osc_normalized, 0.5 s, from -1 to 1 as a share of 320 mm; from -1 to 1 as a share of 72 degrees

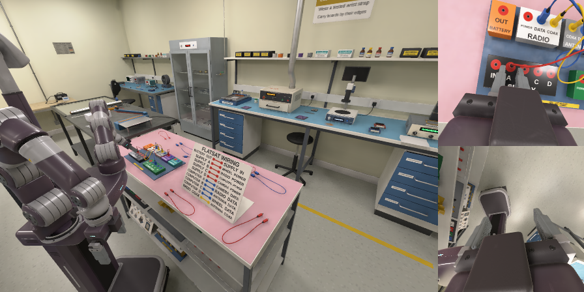R 308 -272 218, 0 0 -100, 0 -100 0, 94. L -43 641 65, 39 42 -82, 74 -67 1, 24. Base. Camera 676 -645 773, -2 88 -47, 100 1 -3

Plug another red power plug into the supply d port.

[0.000, -0.001, 0.000, 0.000, 0.000, 0.000, -1.00, -0.087, -0.100, 0.180, -0.038, -0.016, 0.003, 0.48, 0.000, 0.000, 0.000]
